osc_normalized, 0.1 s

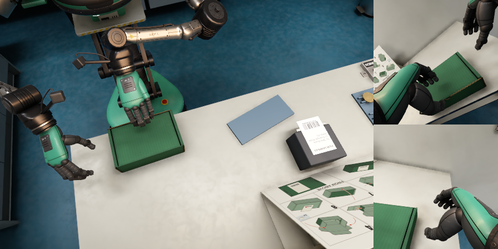R 606 -140 962, 16 44 -88, 97 -21 7, 63, tips 15 8 124, 21 86 125, 4 85 126, -13 86 121, -28 89 109. L 511 19 971, 11 1 -99, -99 -3 -11, 48, tips 15 -15 124, 21 -77 125, 4 -78 125, -13 -79 122, -28 -80 109. Base. Camera 844 94 1565, -39 10 -92, 29 96 -2

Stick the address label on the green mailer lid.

[0.000, 0.000, 0.000, 0.000, 0.000, 0.000, -0.32, 0.000, 0.000, 0.000, 0.000, 0.000, 0.000, 0.000, 0.000, 0.000, 0.000, 0.000, 0.000, 0.000, 0.000, 0.000, -0.025, 0.078, 0.055, 0.008, -0.103, 0.000, -0.01, 0.000, 0.000, 0.000, 0.000, 0.000, 0.000, 0.000, 0.000, 0.000, 0.000, 0.000, 0.000, 0.000, 0.000, 0.000, 0.000, 0.000, 0.000]
